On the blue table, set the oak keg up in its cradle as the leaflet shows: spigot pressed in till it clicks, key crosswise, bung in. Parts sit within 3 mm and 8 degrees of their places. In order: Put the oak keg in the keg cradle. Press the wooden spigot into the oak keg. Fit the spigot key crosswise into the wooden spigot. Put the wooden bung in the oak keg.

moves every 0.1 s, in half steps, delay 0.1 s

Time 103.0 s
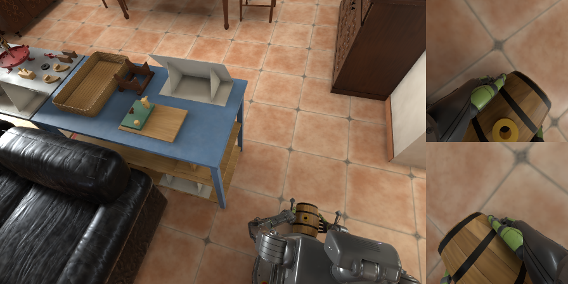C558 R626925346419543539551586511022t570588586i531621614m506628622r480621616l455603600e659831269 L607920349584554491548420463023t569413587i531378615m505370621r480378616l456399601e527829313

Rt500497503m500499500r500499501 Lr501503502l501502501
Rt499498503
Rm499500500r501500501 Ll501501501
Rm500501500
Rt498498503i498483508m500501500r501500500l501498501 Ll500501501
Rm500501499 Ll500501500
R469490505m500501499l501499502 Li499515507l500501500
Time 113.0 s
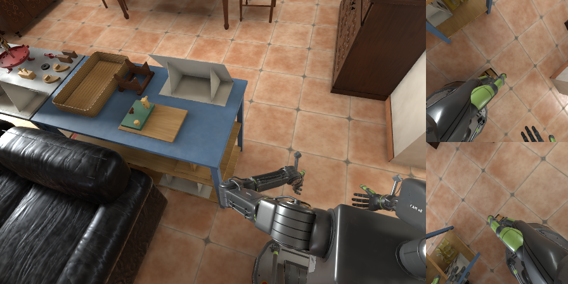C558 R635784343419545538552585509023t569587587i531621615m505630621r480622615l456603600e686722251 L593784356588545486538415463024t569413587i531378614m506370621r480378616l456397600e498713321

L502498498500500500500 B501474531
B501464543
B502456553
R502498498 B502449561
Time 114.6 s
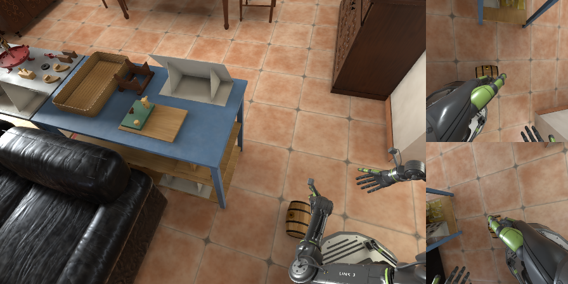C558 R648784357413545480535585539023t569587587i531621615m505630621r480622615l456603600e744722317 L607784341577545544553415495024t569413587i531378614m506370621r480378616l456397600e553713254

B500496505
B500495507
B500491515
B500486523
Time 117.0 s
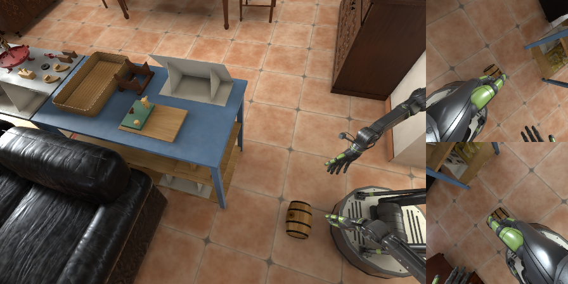C558 R626784368475545414483585550023t569587587i531621615m505630621r480622615l456603600e708722432 L619784324500545589531415543024t569413587i531378614m506370621r480378616l456397600e668713235

B504454571
B504456567
B503459564
B503462560
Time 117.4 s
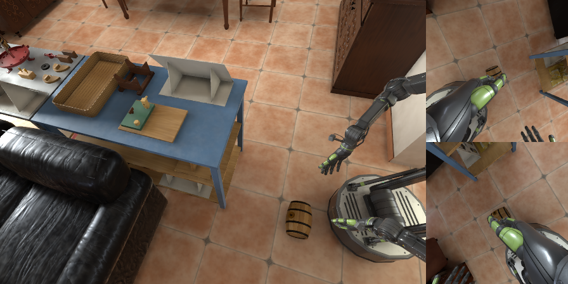C558 R620784367493545411473585545023t569587587i531621615m505630621r480622615l456603600e688722447 L623784323481545587521415549024t569413587i531378614m506370621r480378616l456397600e690713246

B503465554
B502469548
B501473542
B501477535
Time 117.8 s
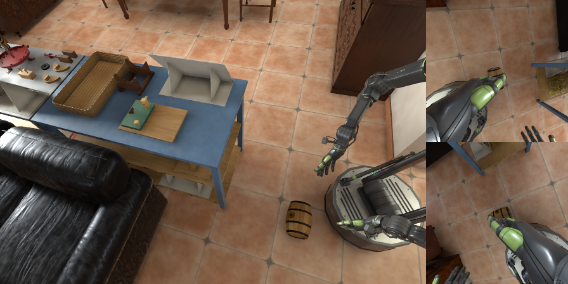C558 R617784365507545411466585540023t569587587i531621615m505630621r480622615l456603600e671722454 L626784323468545583513415551024t569413587i531378614m506370621r480378616l456397600e704713256

B501481528
B501485522
B501490516
B500495509
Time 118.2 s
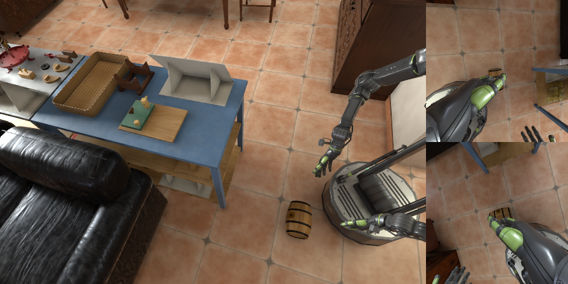C558 R615784365513545412464585538023t569587587i531621615m505630621r480622615l456603600e663722457 L627784323462545581510415552024t569413587i531378614m506370621r480378616l456397600e710713262

B500497504
B500494507
B501488516
B502481526
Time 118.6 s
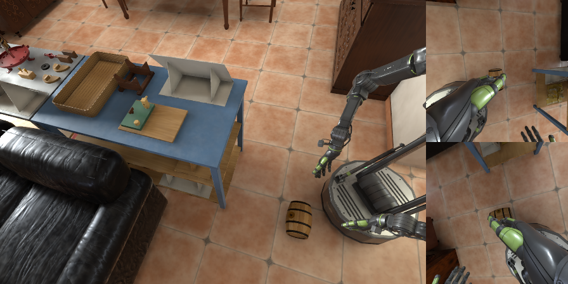C558 R615784364516545412462585537023t569587587i531621615m505630621r480622615l456603600e659722459 L628784322460545580508415552024t569413587i531378614m506370621r480378616l456397600e712713265

B502475535
B503469543
B504463551
B505458558
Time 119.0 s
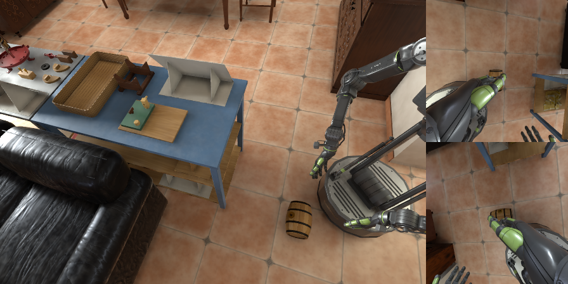C558 R611784363527545415458585532023t569587587i531621615m505630621r480622615l456603600e643722463 L630784324450545574502415553024t569413587i531378614m506370621r480378616l456397600e720713277

B506454564
B506450569
B507447574
B507445577
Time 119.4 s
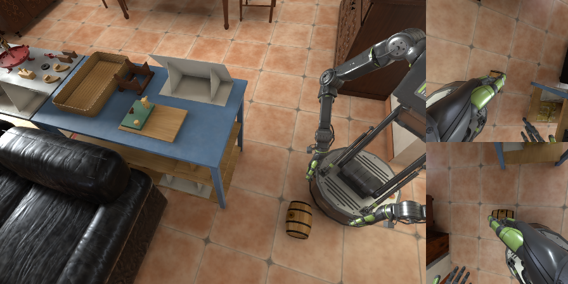C558 R605784361544545423452585522023t569587587i531621615m505630621r480622615l456603600e616722465 L632784327436545562490415552024t569413587i531378614m506370621r480378616l456397600e730713300

B508443579
B508443579
B508442580
B507444578
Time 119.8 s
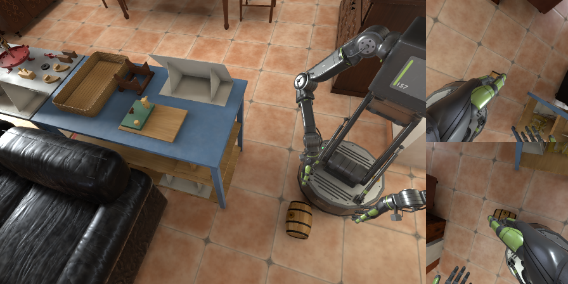C558 R599784357562545436448585510023t569587587i531621615m505630621r480622615l456603600e584722461 L634784330422545544478415548024t569413587i531378614m506370621r480378616l456397600e736713328

B507446576
B507448572
B506450568
B506454563
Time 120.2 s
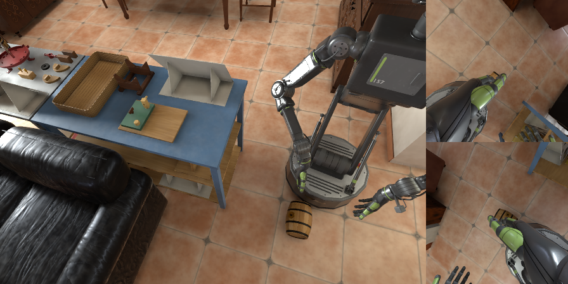C558 R595784353575545451447585498023t569587587i531621615m505630621r480622615l456603600e557722450 L634784334415545526468415542024t569413587i531378614m506370621r480378616l456397600e734713355

B505459557
B504465549
B503471541
B502477533
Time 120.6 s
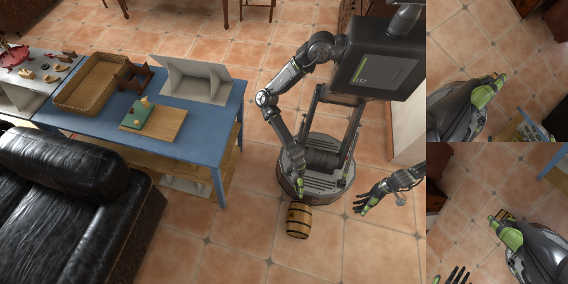C558 R592784349581545463448585490023t569587587i531621615m505630621r480622615l456603600e540722439 L634784336412545512461415536024t569413587i531378614m506370621r480378616l456397600e730713373

B501483524
B501489514
B500495506
hold
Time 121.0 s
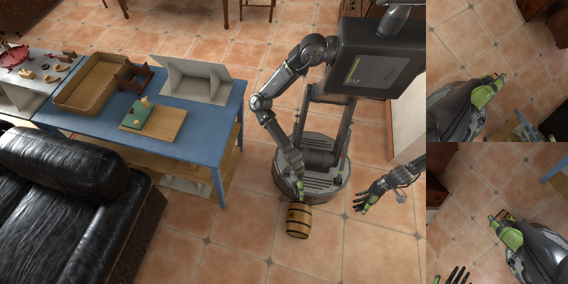C558 R592784347583545468449585487023t569587587i531621615m505630621r480622615l456603600e535722435 L634784337411545508460415534024t569413587i531378614m506370621r480378616l456397600e728713378

hold
hold
hold
hold
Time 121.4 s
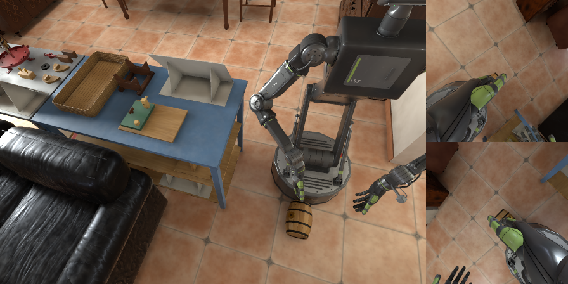C558 R592784347583545468449585487023t569587587i531621615m505630621r480622615l456603600e535722435 L635784337411545508460415534024t569413587i531378614m506370621r480378616l456397600e728713378

R500500502 L500500502
R500504502 L500504502
R502510500e500514500 L502510502e500514500
R502518500e500524500 L502518500e502522500
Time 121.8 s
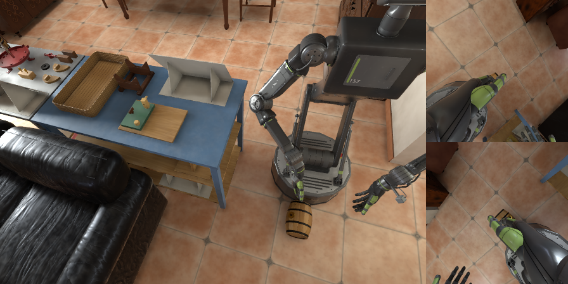C558 R592786347583545468449585487023t569587587i531621615m505630621r480622615l456603600e535723435 L634786337411545508460415534024t569413587i531378614m506370621r480378616l456397600e728715378

R500524502e498528500 L502524500e502528498
R500528502e498530500 L500528500e500530498
R500534500e500538500 L500534502e500538500
R500540500e502542500 L500540502e500542500
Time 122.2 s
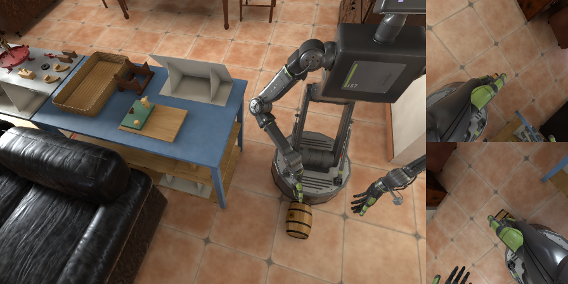C558 R592793347583545467449585487023t569587587i531621615m505630621r480622615l456603600e535730435 L635793337411545508460415534024t569413587i531378614m506370621r480378616l456397600e728722378

R500546502e502542500 L500546502e498544502
R500548502e502542500 L500548500e496544501
R502544500e502542500 L500544500e498542502
R502538500e500540500 L500540502e500540500
